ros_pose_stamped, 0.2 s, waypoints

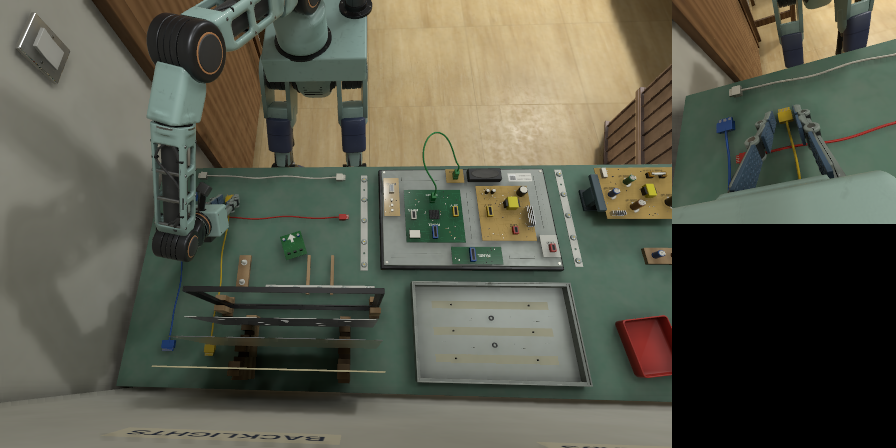R 415 -206 25, -67 0 -74, -2 100 2, 33. Base. Camera 808 148 880, -36 -6 -93, -3 100 -5
pose: {position: {x: 0.4154, y: -0.2058, z: 0.0250}, orientation: {x: 0.011, y: -0.933, z: -0.006, w: 0.359}}
gripper: {position: 0.0330}
base: {forward: 0.0000, left: 0.0000, turn_left: 0.000}

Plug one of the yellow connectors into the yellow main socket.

pose: {position: {x: 0.4153, y: -0.2058, z: 0.0248}, orientation: {x: 0.011, y: -0.933, z: -0.007, w: 0.358}}
gripper: {position: 0.0140}
base: {forward: 0.0002, left: -0.0001, turn_left: 0.000}
